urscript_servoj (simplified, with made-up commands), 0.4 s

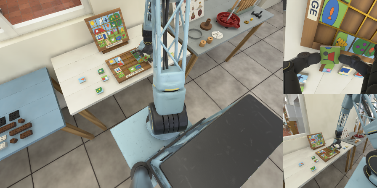R joints 26 31 -2 122 7 19 -49, 579 -262 53, 13 -5 -99, 96 27 11, 39, tips 0 -32 158, 30 113 167, 0 30 160, -30 112 167. Torso joints 472. Camera -6 168 803, 38 -25 -89, -55 -83 0
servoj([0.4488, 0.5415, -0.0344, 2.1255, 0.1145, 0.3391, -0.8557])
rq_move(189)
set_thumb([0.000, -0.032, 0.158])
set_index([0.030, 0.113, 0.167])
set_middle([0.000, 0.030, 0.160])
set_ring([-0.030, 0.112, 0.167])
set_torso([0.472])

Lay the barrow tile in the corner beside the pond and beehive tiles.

servoj([0.2503, 0.5088, -0.1746, 2.2246, 0.1363, 0.2661, -0.5127])
rq_move(214)
set_thumb([0.000, -0.031, 0.157])
set_index([0.030, 0.114, 0.166])
set_middle([0.000, 0.027, 0.159])
set_ring([-0.030, 0.113, 0.166])
